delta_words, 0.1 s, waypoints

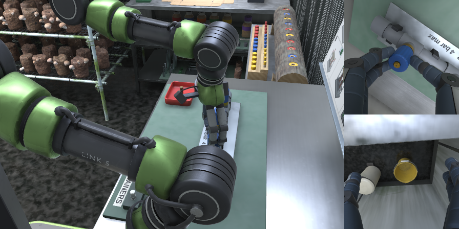R -42 530 294, 0 100 0, 98 0 -21, 126, tips 0 -75 146, 12 74 147, -12 74 147. L 79 502 602, 7 95 -31, -18 31 93, 22, tips 0 20 144, 12 -19 147, -12 -19 146. Base. Camera 617, -2 58 81, 100 4 0

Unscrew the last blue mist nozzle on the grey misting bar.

R near 1 tipaway 0 L left 2 up 1 near 1 ccw 51 tipleft 1 close 16t500488496i500509496m500509497 B500500500
